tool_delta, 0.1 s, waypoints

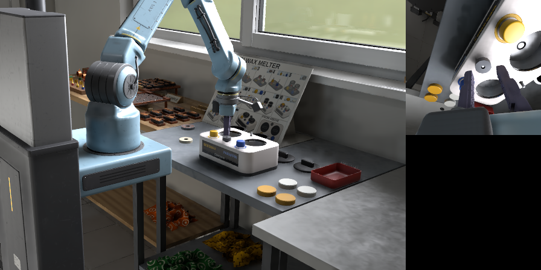R 80 437 1476, 0 100 0, 14 0 99, 34. Base. Camera 556, 1 29 96, 100 -2 0

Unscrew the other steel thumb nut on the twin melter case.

R499501524499500500500 B500500500
